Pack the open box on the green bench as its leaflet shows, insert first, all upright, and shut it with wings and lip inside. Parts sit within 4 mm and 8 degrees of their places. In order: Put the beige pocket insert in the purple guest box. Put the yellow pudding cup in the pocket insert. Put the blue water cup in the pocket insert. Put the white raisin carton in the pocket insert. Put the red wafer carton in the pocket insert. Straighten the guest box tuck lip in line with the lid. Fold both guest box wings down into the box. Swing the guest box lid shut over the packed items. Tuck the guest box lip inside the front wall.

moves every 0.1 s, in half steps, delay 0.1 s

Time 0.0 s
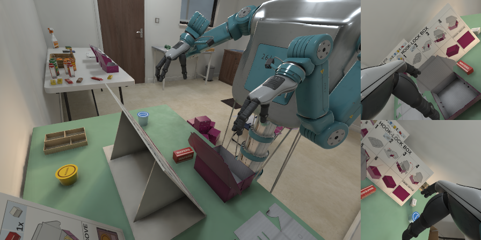C531 R497546422500600500416500446096t515488623i521606624m504606625e518527503 L555553352500600500584500554096t515512623i521394624m504394625e620560365

hold
L502512489498502500500e521502482
L507530472494506503500e552504454
L510538464491512506500e572502436
L509534462487516506500e571498444
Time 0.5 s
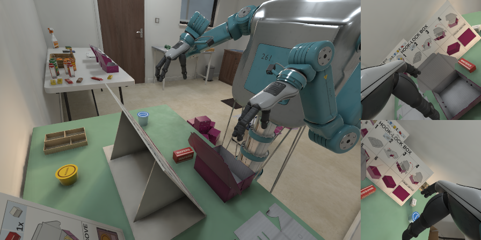C531 R497546423500600500416500446096t515488623i521606624m504606625e518527503 L555557349499600497586503551096t515512623i521394624m504394625e625560360

L505522473489512504500e551496468
L502508487494506503500
hold
L500500500
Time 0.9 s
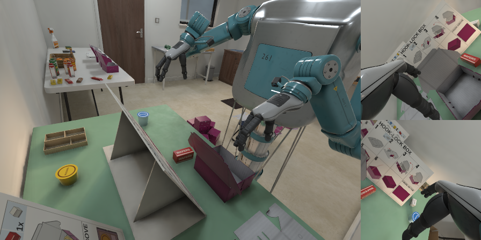C531 R497546423500600500416500446096t515488623i521606624m504606625e518527503 L556560344495599491590508544096t515512623i521394624m504394625e636560352

hold
B501498504
B502491514
B504482528
B506474541
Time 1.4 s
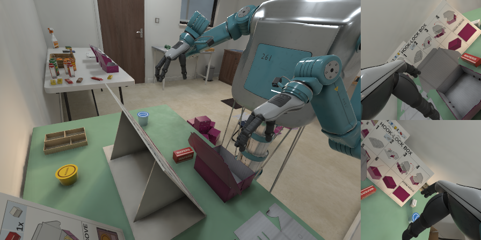C531 R497546421500600500417500445096t515488623i521606624m504606625e515527502 L557560343495599491589508546096t515512623i521394624m504394625e636560353

B508467552
B510461561
B512457567
B512455571
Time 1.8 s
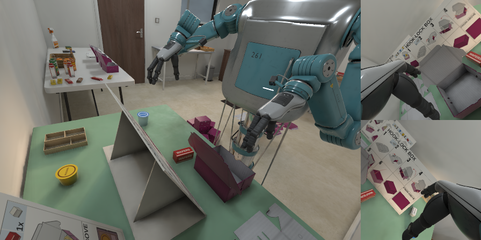C531 R489546412500600500426500433096t515488623i521606624m504606625e495527495 L561560345497599490581508559096t515512623i521394624m504394625e638560367

B512455572
B512456571
B512459566
B510463559
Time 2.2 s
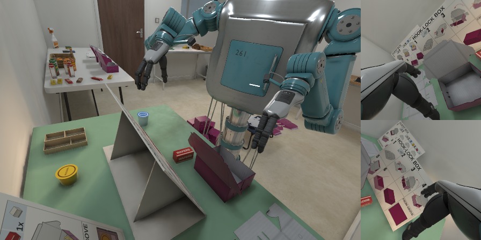C531 R480546398500600500443500418096t515488623i521606624m504606625e468527480 L565560348499599490566508575096t515512623i521394624m504394625e636560386

B508469549
B506477538
B504485525
B501493511
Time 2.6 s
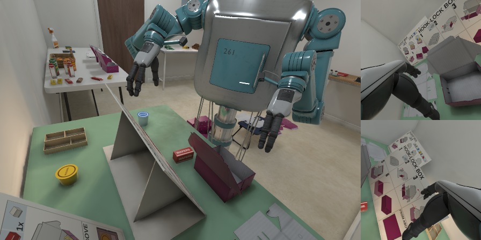C531 R476546386500600500456500410096t515488623i521606624m504606625e452527465 L568560350501599490553508584096t515512623i521394624m504394625e632560399

hold
hold
hold
hold
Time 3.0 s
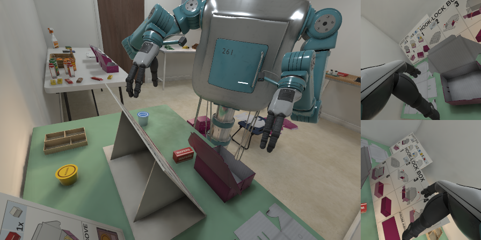C531 R476546385500600500458500409096t515488623i521606624m504606625e450527463 L568560350501599490552508585096t515512623i521394624m504394625e631560400

hold
hold
hold
hold
Ri498500500m500487500
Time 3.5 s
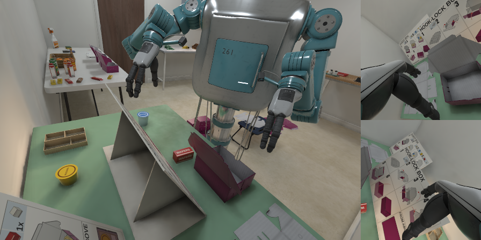C531 R476546385500600500458500409096t515488623i521606624m504606625e450527463 L568560350501599490552508585096t515512623i521394624m504394625e631560400

Ri496500500m500461491
Ri495500500m501444468
Rm502455454
Ri498500500m502479461
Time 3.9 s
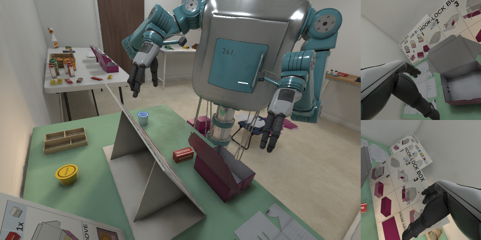C531 R476546385500600500458500409082t515488623i517606624m504565614e450527463 L568560350501599490552508585096t515512623i521394624m504394625e631560400

hold
hold
hold
R480492504500502500500t500504501i500496501
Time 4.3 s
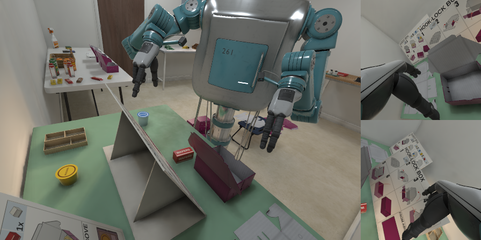C531 R476546385500600500458500409072t515488623i516605624m506544575e450527463 L568560350501599490552508585096t515512623i521394624m504394625e631560400

R457482508498506502500t500510501i500490501
R432474515496510503500t500512501i500488501
R412470518496512503500t500513500i500487500
R402472520498514502500t500512500i500487500
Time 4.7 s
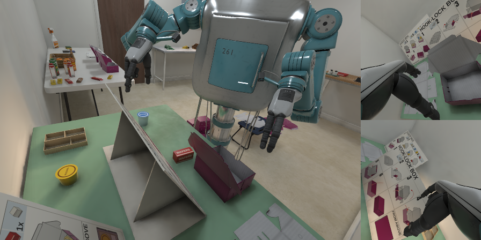C531 R468543386499600499454498411057t515497624i516595625m506544575e447524468 L568560350501599490552508585096t515512623i521394624m504394625e631560400

R398482519498516502500t500512500i500487500
R397502517498518500500t500513500i500487500
R397522515500516500500t500512500i500488500
R403544512502516498500t500510500i500488500
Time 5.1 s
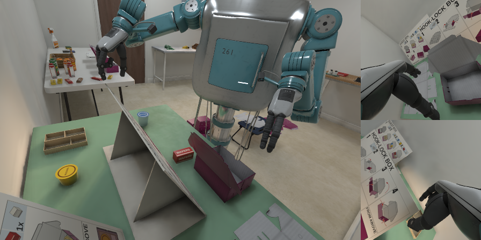C531 R446540390498600498444497417034t515512624i516579625m506544575e444516479 L568560350501599490552508585096t515512623i521394624m504394625e631560400

R410560509503516495500t500509500i500490500
R416568505502516498500t500509500i500496500
R419572503502516498500t500499500
R423576500502516498500t501509498i501489497m500500498
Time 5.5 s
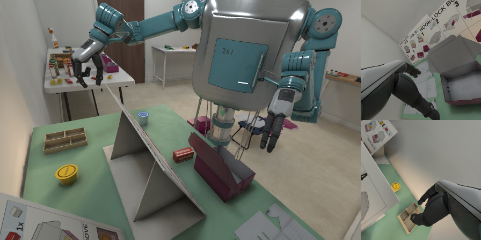C531 R426551392501600500435500424016t515524625i516566625m506544575e444516483 L568560350501599490552508585096t515512623i521394624m504394625e631560400

R424578496500516500500t500502500i500498500m500500499
R425580491498516502500t500507499i500495499
R429580489498516502500t501519494i502484494m500500498
R434584486499518504500t500501500i499500500m500500501
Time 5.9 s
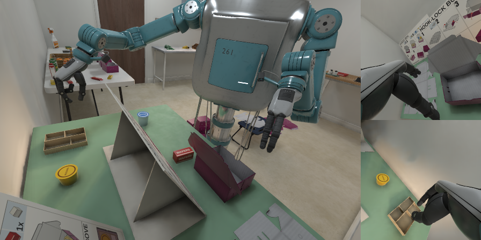C531 R409567392502600500426501432009t516529624i516562625m506544573e446522479 L568560350501599490552508585096t515512623i521394624m504394625e631560400

R440588485497518505500t501509498i501494498m500500499
R455590488497516505500t499491503i498511504m500500502
R470588491498516502500
R487574494498512502500
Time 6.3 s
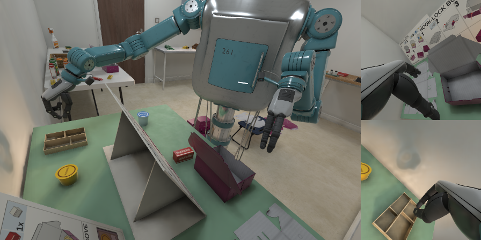C531 R396586390500600498418499442000t516538622i516556623m507544573e451530468 L568560350501599490552508585096t515512623i521394624m504394625e631560400

R499554494500508502500t500496501
R504528497
R502508498t500499500i500501500
hold
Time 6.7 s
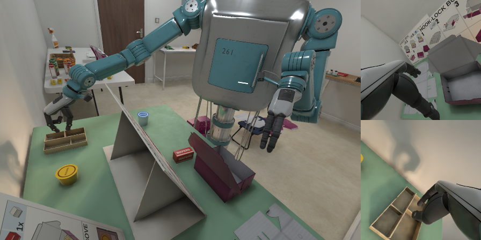C531 R394598389500600499415499448009t515530625i515563626m507544575e454533462 L568560350501599490552508585096t515512623i521394624m504394625e631560400

hold
hold
hold
R502520498
R501540496
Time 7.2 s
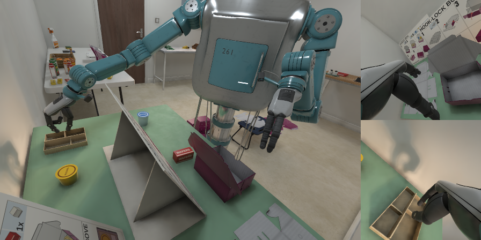C531 R394598389500600499415499448010t515529624i515564626m507544575e454533462 L568560350501599490552508585096t515512623i521394624m504394625e631560400

R499544496
R500538498
R500528500
R500518500
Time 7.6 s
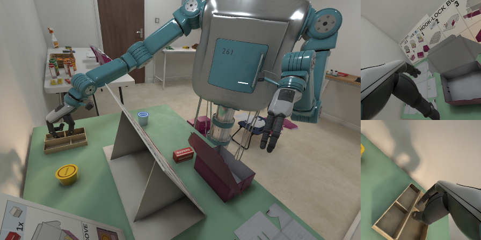C531 R394606388500600499415499448010t515529624i515564626m507544575e457535457 L568560350501599490552508585096t515512623i521394624m504394625e631560400

R500510500
hold
hold
Rt500503500i500496500
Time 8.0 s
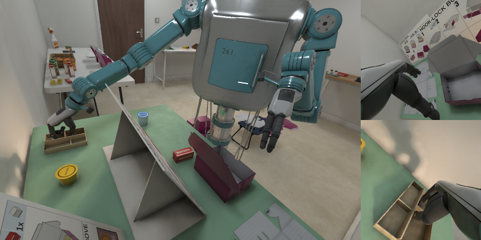C531 R394609388500600498415499448010t515529624i515564626m507544575e458535455 L568560350501599490552508585096t515512623i521394624m504394625e631560400

Rt500505500i501494500
Rt500505500i501494500
Rt500505500i501494500
Rt500504500i501494500
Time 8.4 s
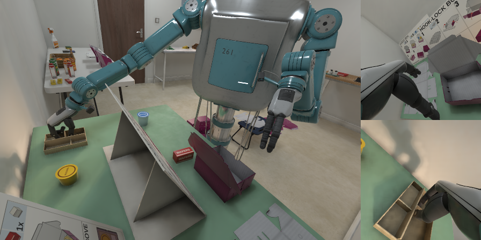C531 R394609388500600498415499448002t515534624i516558626m507544575e458535455 L568560350501599490552508585096t515512623i521394624m504394625e631560400

Rt500504500i501494500
Rt500505500i500495499
Rt500505500
Rt500503499i500495499m500500499
